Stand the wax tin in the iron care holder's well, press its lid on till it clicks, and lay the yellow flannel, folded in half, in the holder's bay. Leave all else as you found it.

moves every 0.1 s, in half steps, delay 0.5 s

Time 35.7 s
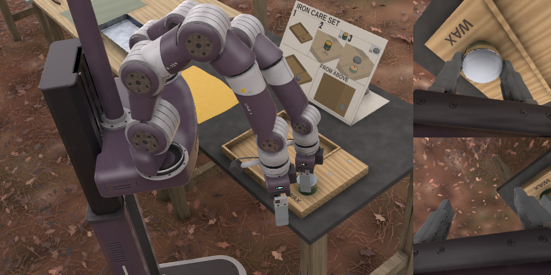C540 R509744467500600500492500600094e480623474 L534781520500600500527500596059e498667540

hold
hold
L496504502
L496494502
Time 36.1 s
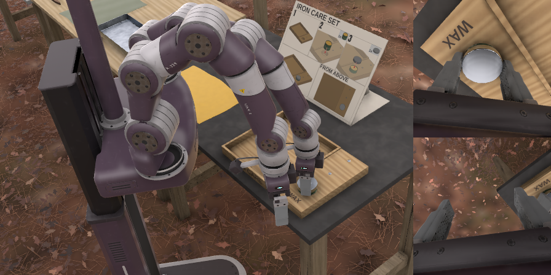C540 R508744467500600500492500600094e481623474 L534783520501600500527500596059e499669539

L496486502
L496478502
L496482502
hold
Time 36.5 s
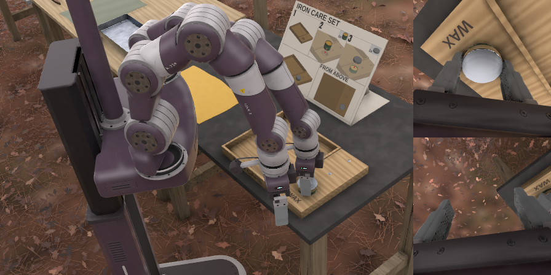C540 R509744466500600500492500600094e481623474 L534783520501600500527500596059e499669539

hold
L498496504
L498498504
L498508502
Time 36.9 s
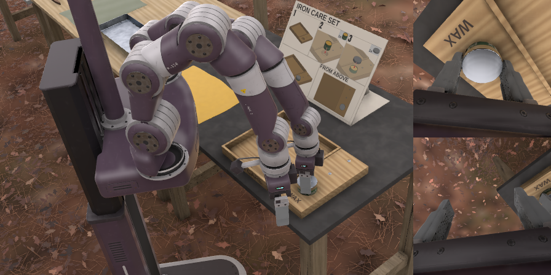C540 R509744466500600500492500600094e480623474 L534781520501600500527500596059e498666540

L496518502
L496514502
L496506502500500500521
hold
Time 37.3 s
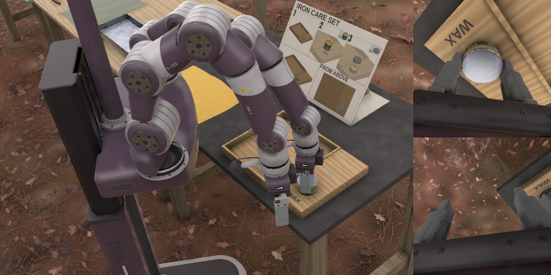C540 R509744466500600500492500600094e480623474 L534781520501600500527500596059e498666540

hold
L500496502
R500500504500502500495 L500492502
R516510517500506500500 L500470502
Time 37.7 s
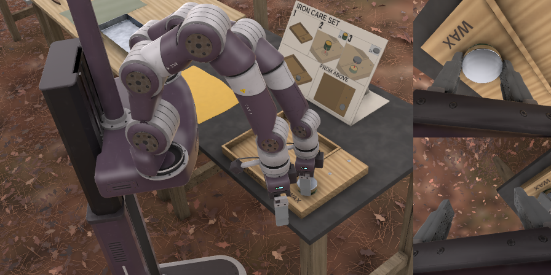C540 R509744466500600500492500600094e480623474 L533784520501600500527500596078e498668539

R534522535500512500493 L494444503500500500494
R549532549500518500500 L478434504500504500500
R560536558500522498493 L459440508500508500485
R562538560500522498500 L433468513500516502500
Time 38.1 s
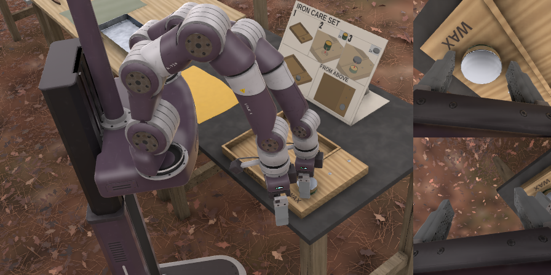C540 R509744467500600500492500600089e481623474 L534783520501600500527500596080e498668539

R562540562502522498493 L413496515500520502492
R564540562502524498500 L417510514500518502500
R564540562502524498493 L437508510500514502500
R564540562502522498500 L465504507
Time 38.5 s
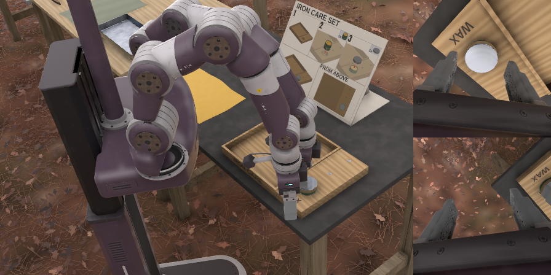C540 R519751475499600500504501600075e490630479 L530771521501600500530500595058e494656541

R564540562502522498493
R564540560502522498500
R560538556500522498496
R549530547500518498500
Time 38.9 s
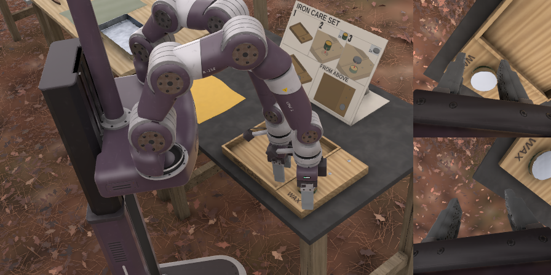C540 R534761490499600500523501597061e501640487 L513772523501600500542500591050e489651539

R534520535502512496500
R518510520502506496500
hold
hold
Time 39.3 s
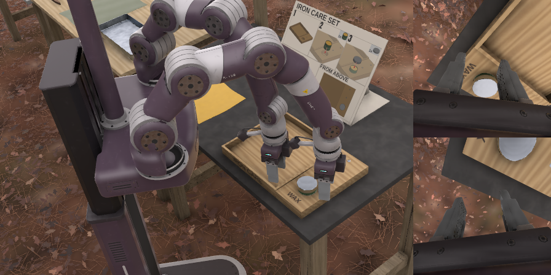C540 R548770501499600499539501592050e509653494 L513772523500600500542500591050e488651539

hold
R498498500500500500500 B500501502
B500503508
B499507517
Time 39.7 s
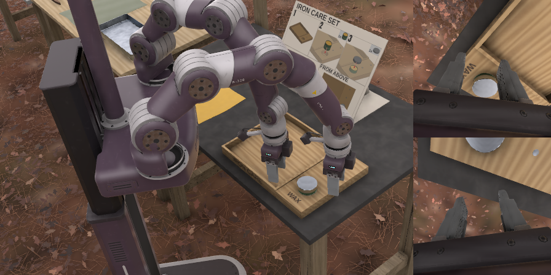C540 R551772505500600500542500591050e511657497 L513772523500600500542500591050e488651539

B499512527
B498516536
R497498506 B498519545
B497522553
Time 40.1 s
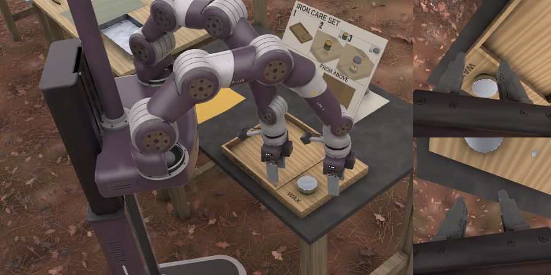C540 R551772507500600500541500591050e511657498 L513772525500600500541500591050e488651540

B497525560
B496528566
B496530571
B495532576
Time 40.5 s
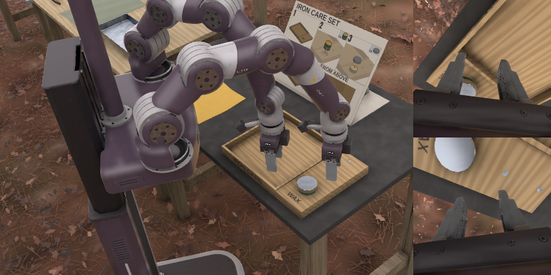C540 R552772526500600500532500595050e512657514 L511772540500600500532500595050e485651553

B495534580
B495535582
B495535583
B495535583
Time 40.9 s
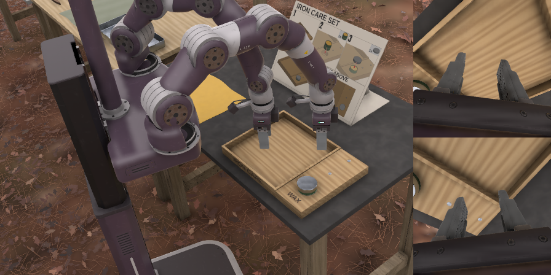C540 R545772567500600500511500599050e511657542 L503772572500600500510500599050e476651576

B495535583
B495534580
B495532577
B495530572
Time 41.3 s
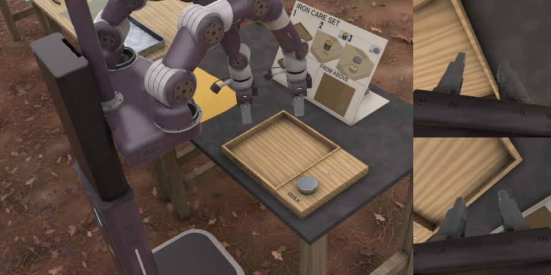C540 R528772610500600500486500599050e501657577 L486772604500600500486500599050e460651601

B496528568
B497526561
B497523554
B497520546
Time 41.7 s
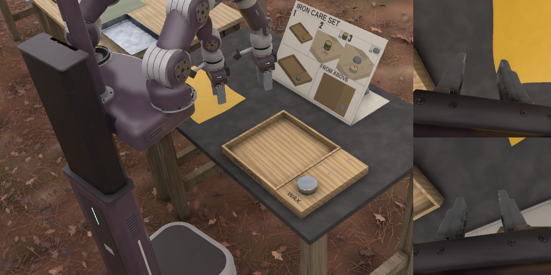C540 R506772642500600500466500594050e483657608 L466772628500600499466501594050e437651622

B498516538
B499512529
B500508520
B500504510
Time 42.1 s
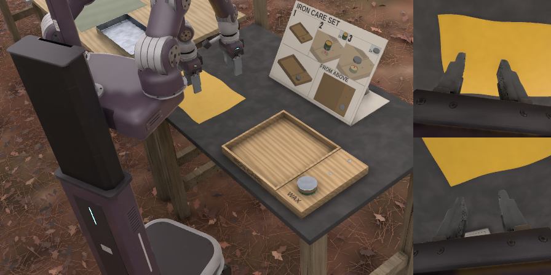C540 R481772666500600500449500586050e465657629 L444772645500600500449501586050e417651634

hold
hold
hold
hold
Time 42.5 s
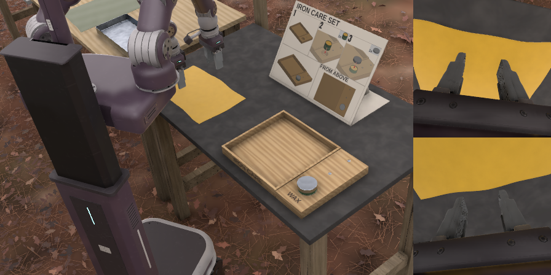C540 R467772676501600500442500581050e454657637 L432772652500600500442501581050e406651638

hold
R496530496 L496530500
R495560494 L494560503
R497574494 L494572505
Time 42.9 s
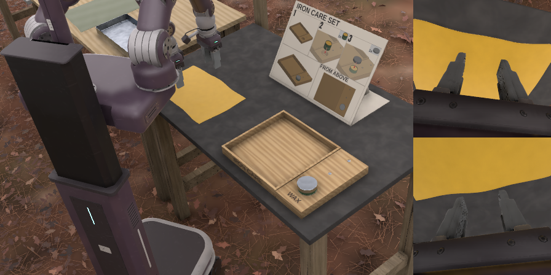C540 R467772677500600500441500581050e454657638 L432772652500600500441500581050e406651638

R498568496 L496568502
R496552496 L496554500
R496536496 L496536498
R498526496 L496526498
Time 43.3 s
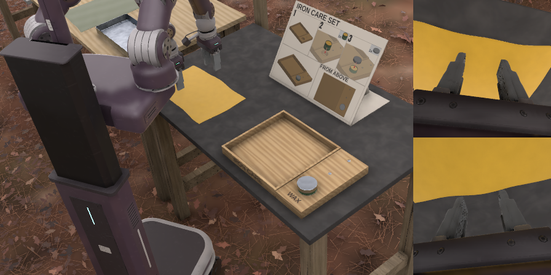C540 R466780676500600500441500581050e454663639 L431780652500600500441500581050e408656640

R498522498 L498524498
R498514498 L498514498
L500504500
hold
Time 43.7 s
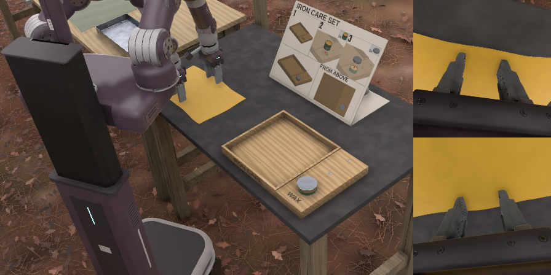C540 R466790675500600499441501581050e455673642 L431790653500600500441500581050e410666642

hold
R498506500 L500504500
R498508500500500502490 L500506500500500500490
R498508500500500502490 L500508500500500500490
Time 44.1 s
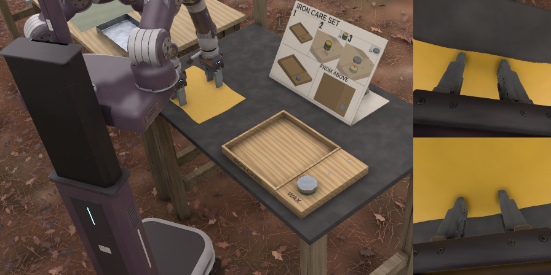C540 R466793675501600500441500581050e455675642 L431793653500600500441500581050e411669642

R498508498500500500490 L500508500500500500490
R498508498500500500490 L498508500500500500490
R498508498500500500490 L498508500500500500490
R500508498500500502490 L498508498500500500490
R500508498500500502490 L498508498500500500490
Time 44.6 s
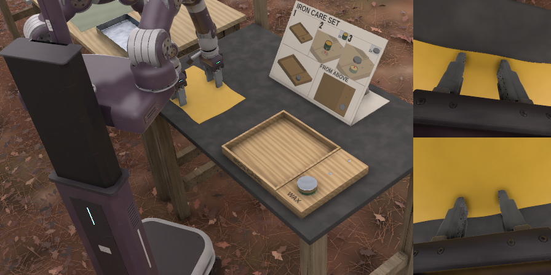C540 R466793675500600500441500581041e455676642 L431793653500600500441500581041e411670642

R498508498500500500490 L498508498500500500490
R498508498500500500490 L498508498500500500490
R498508498500500500493 L496508498500500500493
hold
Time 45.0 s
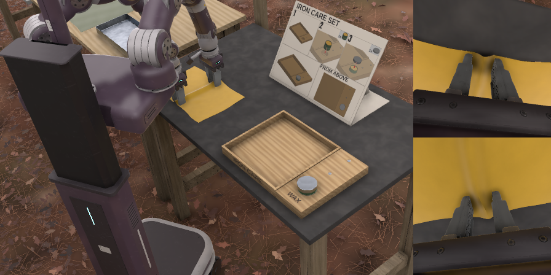C540 R466793675501600500441500581022e455675642 L431793653500600500441500581023e411670642

R498508498500500502503 L496508498500500500504
hold
hold
R500500500500500500500 L500500500
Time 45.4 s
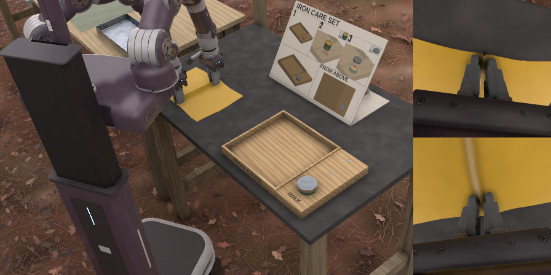C540 R466793675501600500441500581004e455675642 L431793653500600500441500581004e411670642

hold
hold
hold
hold
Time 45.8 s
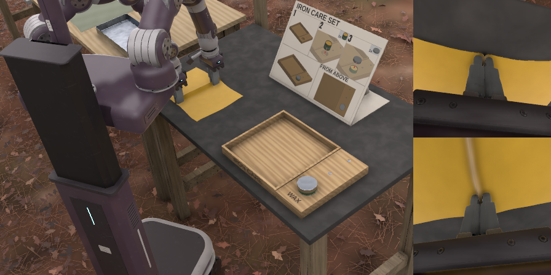C540 R466793676500600501441500581005e455675642 L431793653500600500441500581004e411670642

R498500498500500500495 L498498498500500500495
R498498498 L496496498
R498492496 L496492498
R500484496 L498486498
R500486498 L498486498
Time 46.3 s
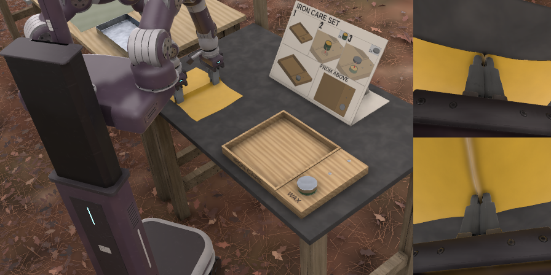C540 R466793676500600500441500581005e455675642 L431793653500600500441500581005e411669642

hold
hold
hold
R496468498 L498470500
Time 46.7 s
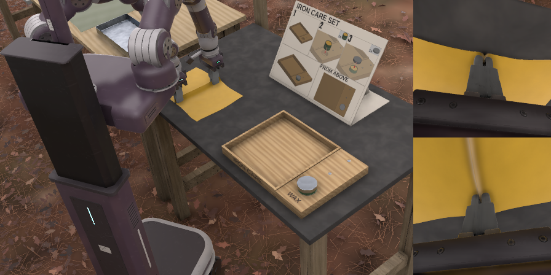C540 R466792675500600500441500581002e455673642 L431791653500600500441500581003e411668642

R496434498 L500436500
R496410496 L500412498
R495404494 L496404496
R494400497 L494400497500500500500
R491404495498502500500 L490404497500502500500
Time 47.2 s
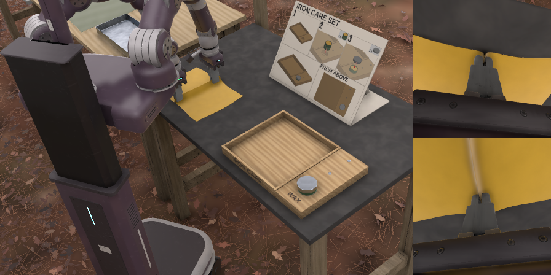C540 R466791675500600500441500581002e455671641 L431790653500600500441500581003e410665641

R485418485498508500500 L480418498500510502500
R477434474498518500500 L466436499500518502500
R477452466498528500500 L458454504500526502500
R476466462498534502500 L457466508500534502500
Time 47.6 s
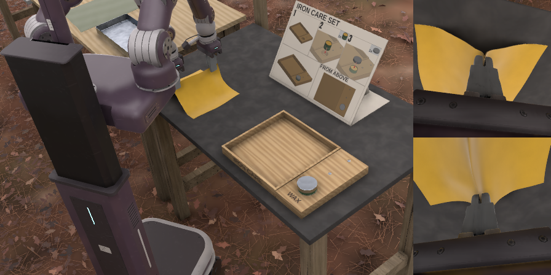C540 R465769675500600501441499581002e453654636 L431769653501600500441500581003e404648638

R474474458500538502500 L457474508500538502500
R469478455500538500500 L455478508500538500500
R463480451498538500500 L452480507500538500500
R459480452498538500500 L450480507500538502500
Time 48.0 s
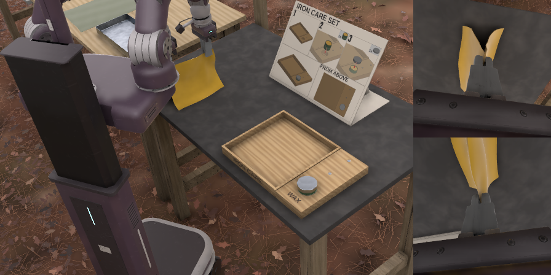C540 R462756672501600501449500586002e450642630 L426756652501600500449500586003e396636636

R457480452500538502500 L452480507502538502500
R455480452500538502500 L456480506502538502500
R455480452500538502500 L458480506500538502500
R453480452498538500500 L460482506500538502500
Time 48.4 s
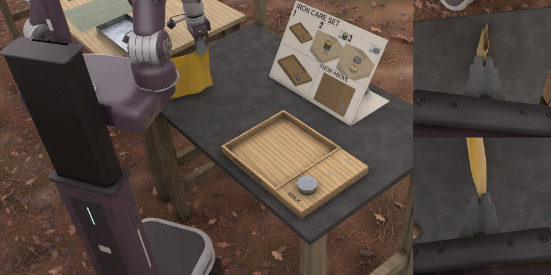C540 R457751663500600501474500597002e446634624 L417751654501600500474500597003e389630637

R451480455498538500500 L462482506500536500500
R451482455500536502500 L466482505502534500500
R458486462500530502500 L472484505502530502500
R469488473500522502500 L480488502500522502500
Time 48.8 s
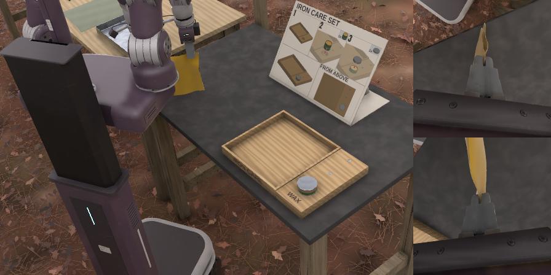C540 R448747653500600501502499600002e441628617 L407747656500600500502500600003e382626637

R485494485 L490494501500512500500
R495498492498504500500
hold
hold
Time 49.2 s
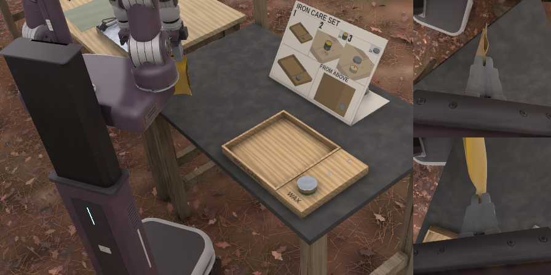C540 R438743644501600501528499596002e435623610 L400743657501600500528499596003e376622636

L500498498
hold
hold
L500498496
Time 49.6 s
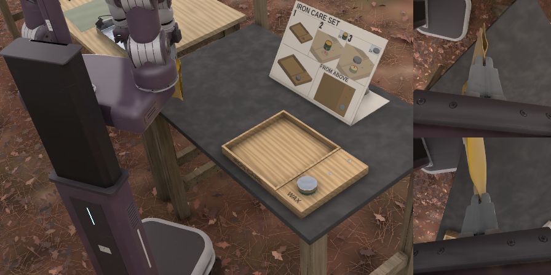C540 R435742641500600500535500593002e434622609 L398742658501600500535499594003e375622636

hold
hold
hold
hold
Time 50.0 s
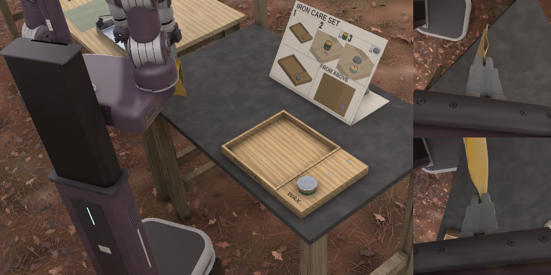C540 R435742641500600500535500594002e434622609 L398742658501600500535499594003e375622636

hold
hold
B499496496
B496487487
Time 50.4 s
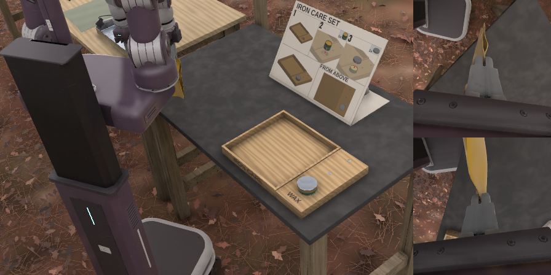C540 R436742641500600500535500594002e434622609 L398742657501600500535499594003e375622636

B493476477
B489466467
B486457457
R503498494 B482450449
